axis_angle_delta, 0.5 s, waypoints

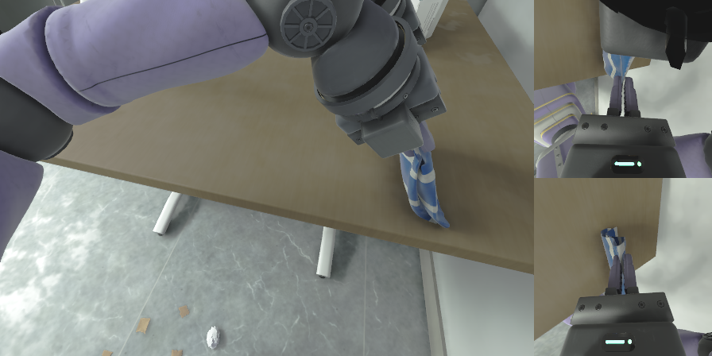R 467 -169 866, 4 -70 -71, -17 -71 68, 3. L 360 -142 867, 10 -70 -71, -18 -71 68, 4. Camera 177 1 1039, 62 1 -79, 2 -100 0

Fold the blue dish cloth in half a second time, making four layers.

right position: 1.5 6.0 -4.5; rotation: -0.99 0.11 -0.09 1.0; gripper: 0.0
left position: 1.4 6.0 -4.6; rotation: -0.92 0.40 0.02 1.2; gripper: 0.6
